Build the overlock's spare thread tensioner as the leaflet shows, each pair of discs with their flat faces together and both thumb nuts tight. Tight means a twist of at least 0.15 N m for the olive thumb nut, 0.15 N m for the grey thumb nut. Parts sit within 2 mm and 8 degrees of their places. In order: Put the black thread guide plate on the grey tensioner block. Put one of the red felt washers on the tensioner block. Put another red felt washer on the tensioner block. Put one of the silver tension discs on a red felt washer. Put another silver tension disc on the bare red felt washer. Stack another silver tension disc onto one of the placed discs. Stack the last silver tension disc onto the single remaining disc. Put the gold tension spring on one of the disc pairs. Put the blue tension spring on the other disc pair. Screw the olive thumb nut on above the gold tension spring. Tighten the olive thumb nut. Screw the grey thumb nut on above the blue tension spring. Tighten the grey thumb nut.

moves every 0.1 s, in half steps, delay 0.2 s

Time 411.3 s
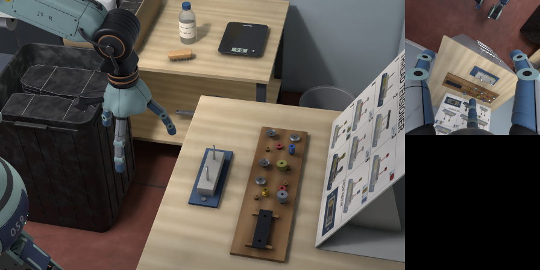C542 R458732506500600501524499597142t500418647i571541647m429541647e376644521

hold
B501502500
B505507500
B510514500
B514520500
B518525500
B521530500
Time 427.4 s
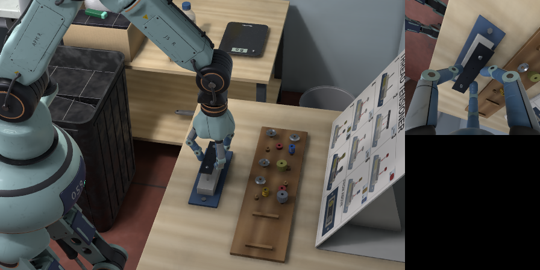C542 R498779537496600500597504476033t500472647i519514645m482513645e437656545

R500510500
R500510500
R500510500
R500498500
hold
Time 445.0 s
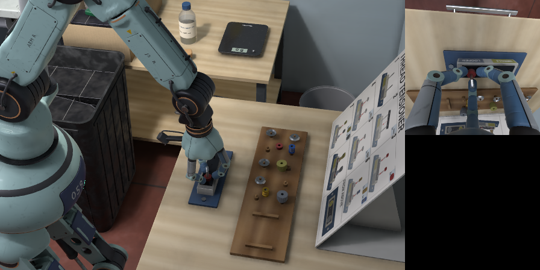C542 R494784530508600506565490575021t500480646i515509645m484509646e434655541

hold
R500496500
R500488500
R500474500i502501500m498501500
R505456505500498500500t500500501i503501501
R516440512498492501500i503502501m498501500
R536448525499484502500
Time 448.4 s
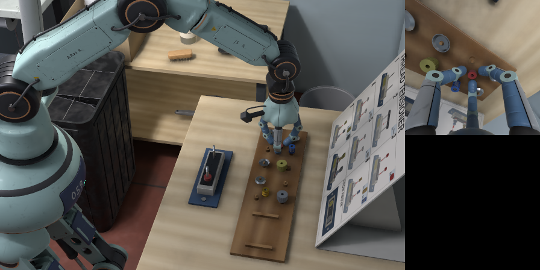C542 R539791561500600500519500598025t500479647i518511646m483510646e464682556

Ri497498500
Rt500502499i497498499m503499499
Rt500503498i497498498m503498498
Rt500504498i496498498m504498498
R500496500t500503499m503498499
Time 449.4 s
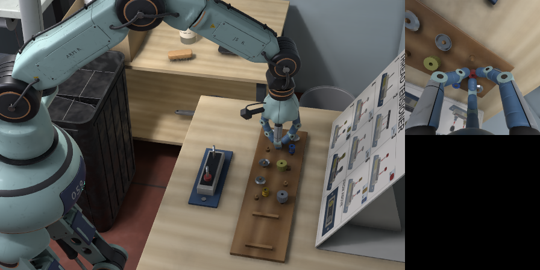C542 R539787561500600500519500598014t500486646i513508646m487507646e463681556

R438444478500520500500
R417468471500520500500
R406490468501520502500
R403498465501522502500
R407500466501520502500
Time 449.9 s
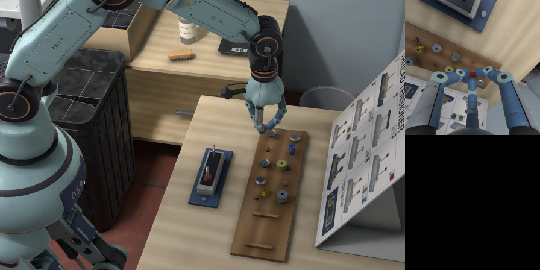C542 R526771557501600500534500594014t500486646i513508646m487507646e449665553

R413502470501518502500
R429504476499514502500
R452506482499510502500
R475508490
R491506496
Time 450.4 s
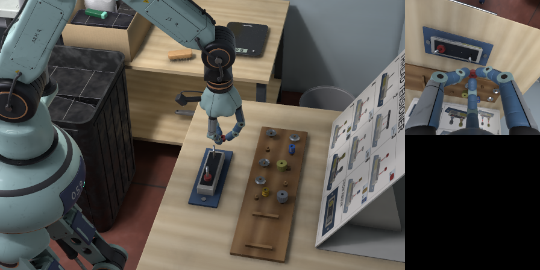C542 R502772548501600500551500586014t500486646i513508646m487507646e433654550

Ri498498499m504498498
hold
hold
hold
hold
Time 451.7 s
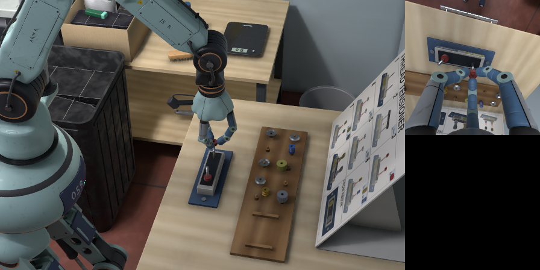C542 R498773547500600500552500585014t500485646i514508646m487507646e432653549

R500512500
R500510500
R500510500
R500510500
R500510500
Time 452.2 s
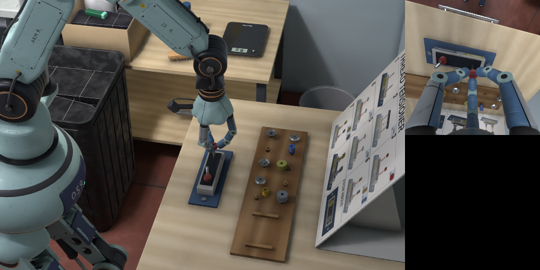C542 R498776547500600500552500585014t500485646i514508646m487507646e434654549

R500512500
R500512500
R500510500
R500510500
R500510500
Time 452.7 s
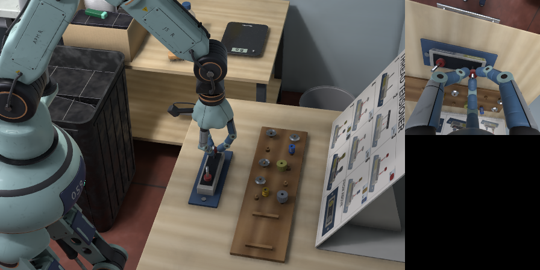C542 R498779547500600500552500585014t500485646i514508646m487507646e436655549

R500510500
R500512500
R500512500
R500510500i497499499
R500510500
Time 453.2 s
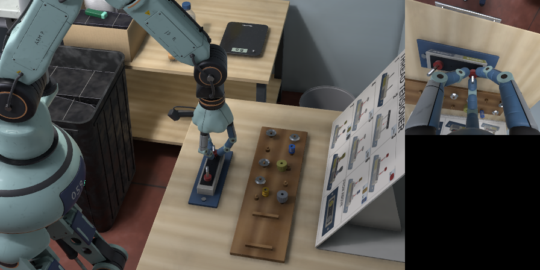C542 R498782547500600500552500585014t500485646i514508646m487507646e437656549

R500510500
hold
hold
hold
Rt500501499i498499499m502499499
Rt500501500i499500500m501500500
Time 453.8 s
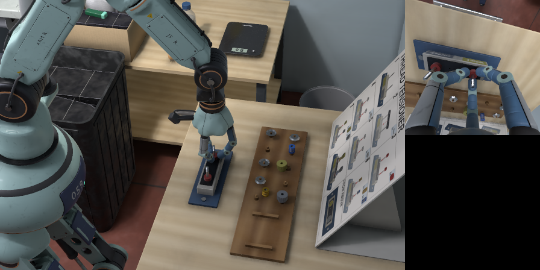C542 R498784547500600500552500585014t500485646i514508646m487507646e439657549

Rt500498500i502501500m498501500
Rt500496500i504502500m496502500
Rt500492500i506504500m494504500
Ri505503500m494503500
hold
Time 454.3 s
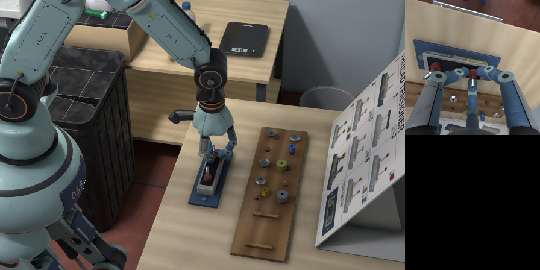C542 R498784547500600500552500585019t500482646i516509646m485509646e439657549

hold
R500498500
R500496500
R500488500
R500472500
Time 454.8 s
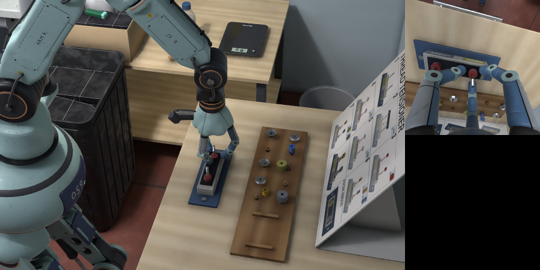C542 R498784547500600500552500585030t500477646i520512646m480511646e439657549

R505454496
R518440491
R538444479
R561472464
R568494462
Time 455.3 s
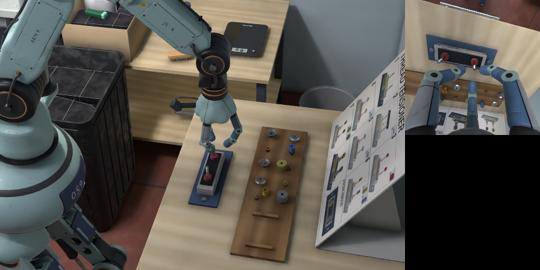C542 R501773546500600500552500585030t500477646i520512646m480511646e434654549

R552502471
R531500483
R511500495
hold
hold
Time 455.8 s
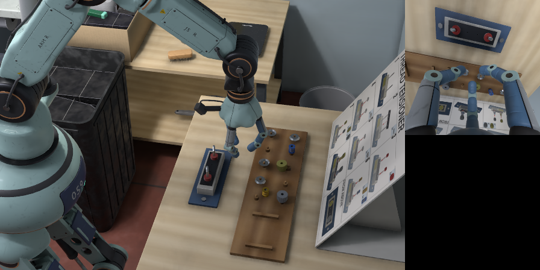C542 R514771538499600500552500585030t500477646i520512646m480511646e442660546

Rt500498501i502501501m498502501
R500500500t500485505i513507505m487508505
Rt500467505i531518505m469518505
Rt500455501i542524501m459524501
Rt500460497i538522496m462522496
Rt500475496
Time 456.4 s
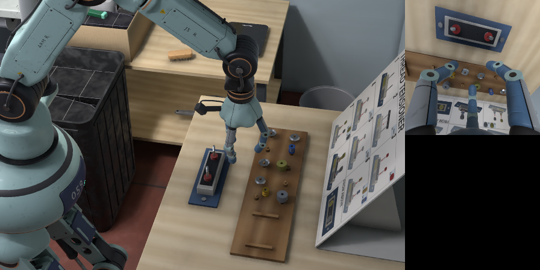C542 R514771538500600500552500585077t500453652i540523652m460523652e442660546

Rt500486496
hold
hold
Rt500500499
R502500499t500512500i491495499m509495499
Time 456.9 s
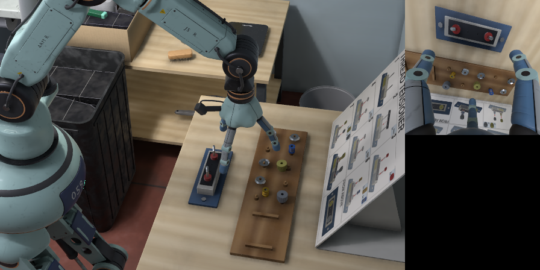C542 R514771538500600500552500585142t500417647i571541647m429541647e442660546

R503500497t500513500i490494499m510494499
R505500496t500512500i491495499m509495499
R507500496t500507500i491495500m509495500
R511500495t500506500i490494500m510494500
R512500492t500505500i490494500m510494500
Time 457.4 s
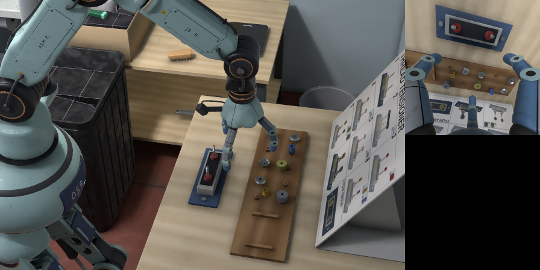C542 R515771538500600500552500585122t500432647i560535647m440535647e442660546

R514500492t500506500i490494500m510494500
R516500491t500507500i490494500m510494500
R518500489t500507500i490494500m510494500
R520500488t500508500i490494497m510494497
R522504488t500509500i490494493m510494493
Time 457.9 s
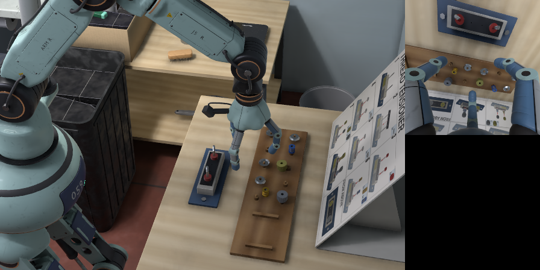C542 R519771536500600500552500585091t500441647i544526647m455526647e445662545

R522510488t500509500i489494488m511494488
R518516491t500509499i490494489m511494489
R512522492t500512492i490495493m510495493
R507526496t500512489i492495497m508495497
R504526499t500512488i496498499m504498499
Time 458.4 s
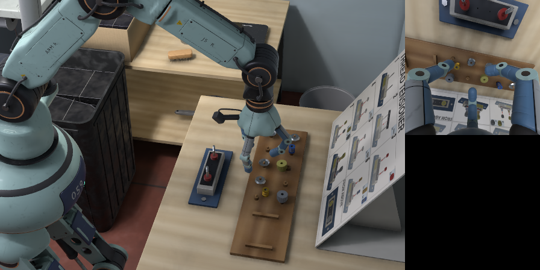C542 R524773533500600500552500585056t500455646i528516634m473516634e449666543

R500526500t500510493i497498500m503498500
R500524500t500508497i498499500m502499500
R500520500t500506499
R500520500t500499501i499499499m501499499
R500518500t500495501i497498498m503498498
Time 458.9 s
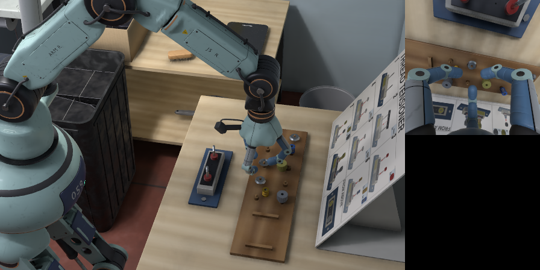C542 R525780532500600500552500585034t500473633i521512633m479512633e452669543

R500516500t500503500i499500500m501500500
R500514500t500505499i500500501m500500501
R500512500i501501501m499501501
R500510500
R500510500
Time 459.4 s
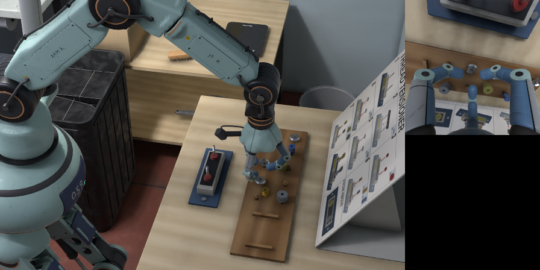C542 R525785532500600500552500585030t500476633i520511633m480511633e454671542

R500510500
R500508500
R500506500
R500504500
R500504500
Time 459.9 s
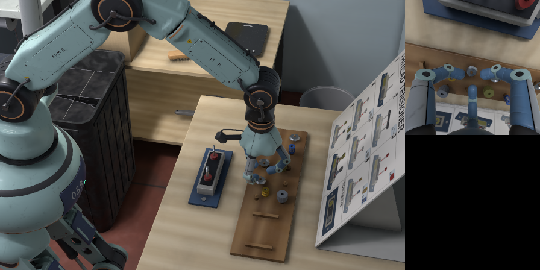C542 R525787532500600500552500585030t500476633i520512633m480512633e455673542

hold
R500502500
hold
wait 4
R502514499
R503526497
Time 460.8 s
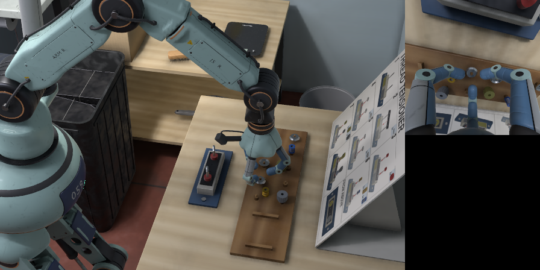C542 R525788532500600500552500585030t500476633i520512633m480512633e456673542

R503528497
R502520499
R500510500
hold
hold
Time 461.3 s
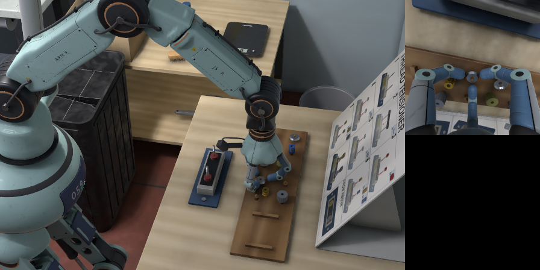C542 R526794532500600500552500585030t500476633i520512633m480512633e458676542

hold
Rt500505500i496497500m504497500
hold
Rt500504500i496497500m504497500
Rt500504500i495497500m505497500
Ri498499500
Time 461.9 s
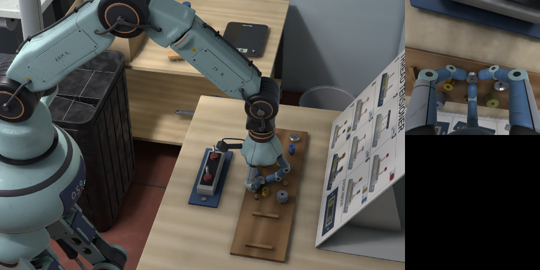C542 R526794532500600500552500585023t500481633i517510633m483510633e458676542

Rt500500499i498499498m502499498
Rt500501497i495498496m504498496
hold
Rt500503498i496498498m504498498
Rt500503500
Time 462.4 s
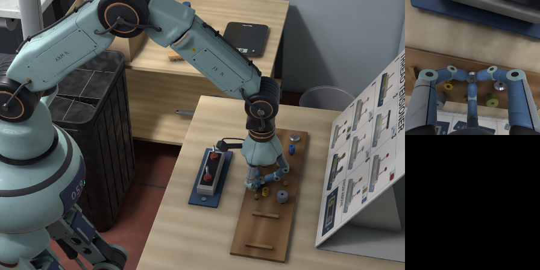C542 R526794532500600500552500585018t500482632i515508632m486508632e458676542

R500496500
R500488500
R500474500500498500500t500502499i496497499
R500458500500494500500
R494444500500484500500
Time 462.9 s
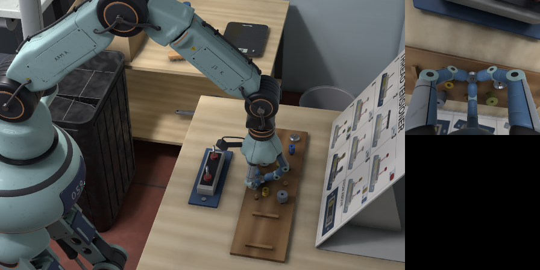C542 R525792532500600500552500585018t500482632i515508632m486508632e458675542

R483434498500472500500
R464440498500466500500
R445460497500466500500
R430476495501466502500
R426490494501464502500
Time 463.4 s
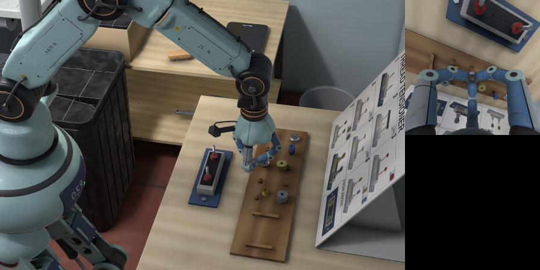C542 R520777531501600500532500595018t500482632i514508633m486508632e449666543

R424500496501464502500
R424502496501466502500
R434502495501472502500
R451506497498480501500
R473508499498490501500
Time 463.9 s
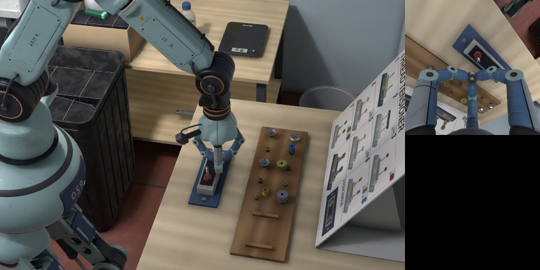C542 R499775530501600500500500600018t500482632i514508633m486508632e435656543

R489504499501496502500
Ri497497497m503498498
hold
hold
hold
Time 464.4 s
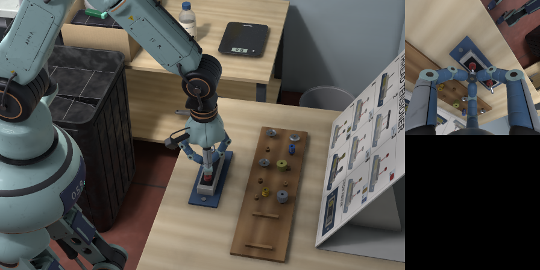C542 R494776529500600500492500600018t500482632i514508633m486508632e431653543

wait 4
R501502502
R501506502
R501508502
R501510502
R500510500
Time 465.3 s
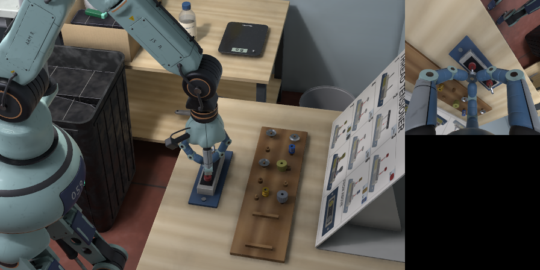C542 R494777530500600500492500600018t500482632i514508632m486508632e432654543

R500510500
R500510500
R500510500
R500510500
R500510500
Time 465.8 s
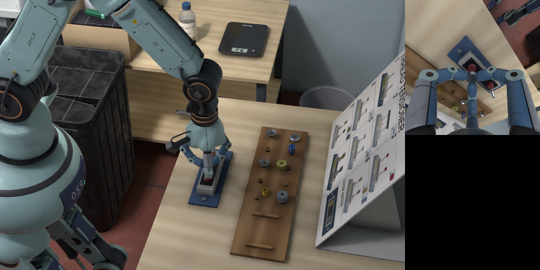C542 R494779530500600500492500600018t500482632i514508632m486508632e434655543

R500510500t500503498m502498499
R500510500
R500510500
R500510500
R500510500
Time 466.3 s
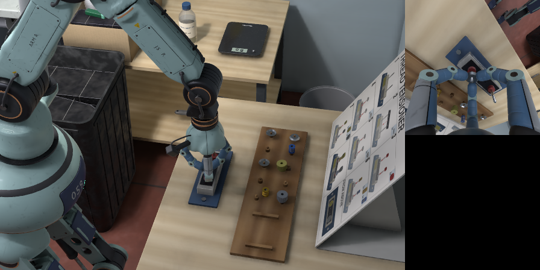C542 R494782530500600500492500600018t500482632i514508632m485508632e435656543

R500500500
hold
hold
hold
hold
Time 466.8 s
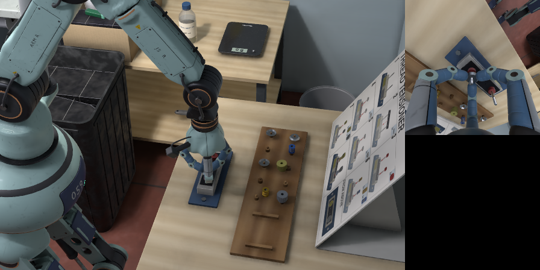C542 R494783530500600500492500600018t500482632i514508632m485508632e436656542

hold
hold
R501500498
R502500499
hold
R501502502
R499502502
R498504501
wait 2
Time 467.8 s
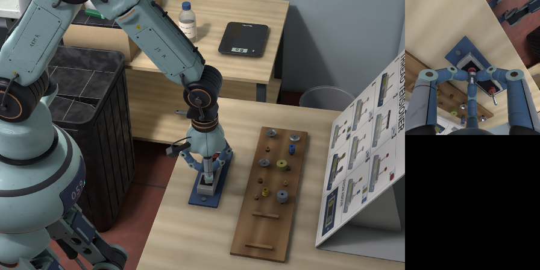C542 R494783530500600500492500600018t500482632i514508632m485507632e436656542

R500504500i498497499
hold
hold
R500508500
R500512500
R500500500
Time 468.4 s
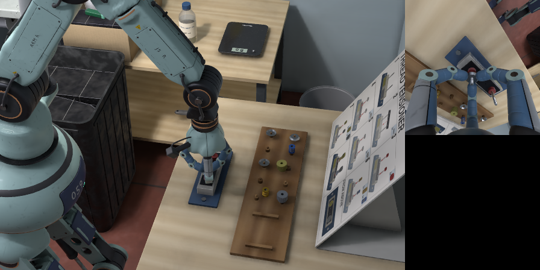C542 R494783530500600500492500600018t500482632i514508632m485507632e436656542

hold
hold
hold
hold
Rm502497498
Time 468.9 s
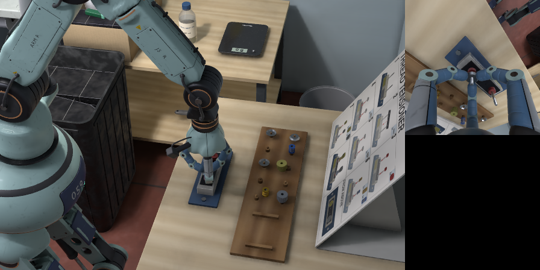C542 R494783530500600500492500600017t500482632i515507632m486507632e436656542

hold
hold
hold
R502500499
R502502501
R501502502
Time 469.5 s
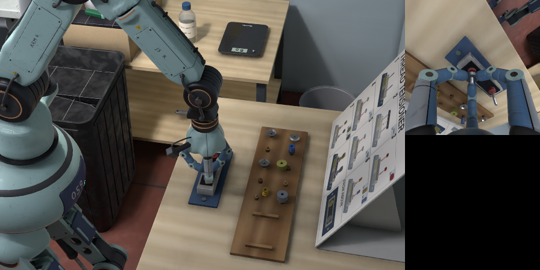C542 R494783530500600500492500600017t500482632i514507632m486507632e436656542

R499502502
R498502501
R498502499
R499502498
R502502499
hold
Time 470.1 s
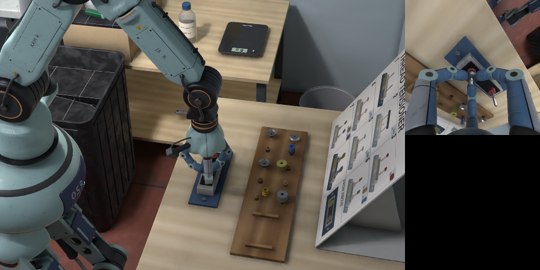C542 R494784530500600500492500600017t500482632i515507632m486507632e436656542

hold
hold
R500502500
R500506500
R500510500
R500510500
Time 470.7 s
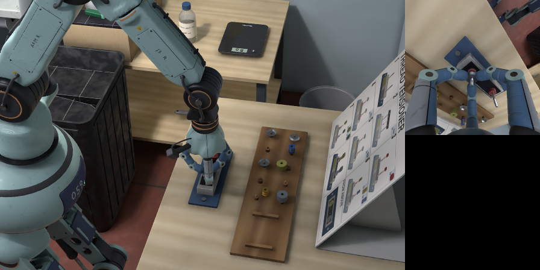C542 R494784530500600500492500600017t500482632i515507632m486507632e437657542

R500508500
R500508500
R500506500
hold
hold
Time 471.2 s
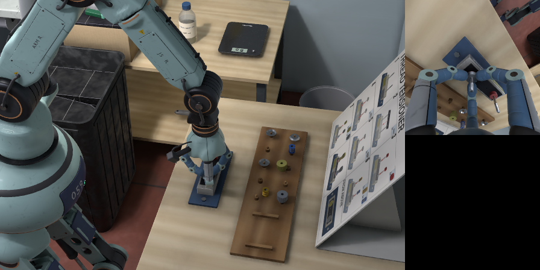C542 R494787530500600500492500600017t500482632i515507632m486507632e438658542

Rt500502499i498498499m502498499
Rt500501500i499499500m501500500
Rt500499500i501501500m499501500
Rt500496500i503502500m497502500
Rt500494500i505503500m495503500
Rt500496500i505503500m495503500
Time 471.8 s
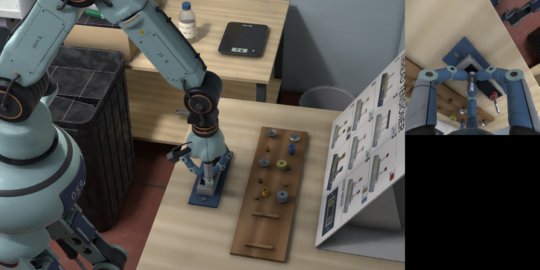C542 R494787530500600500492500600019t500481632i515508633m485508632e438658542

hold
Rm498502500
Ri501501500
R500498500i500501500m500501500
R500492500
R500476500
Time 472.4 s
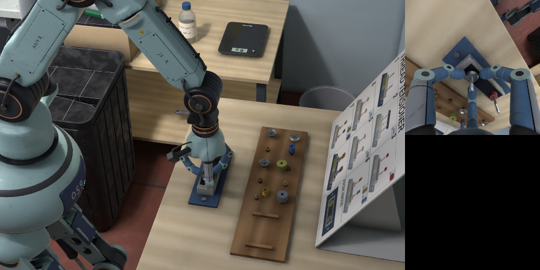C542 R494787530500600500492500600031t500476632i521511632m480511632e438658542

R503462503500498500500
R515450510500492500500
R533448522500486500500
R557470540500480500500
R575498552500474500500
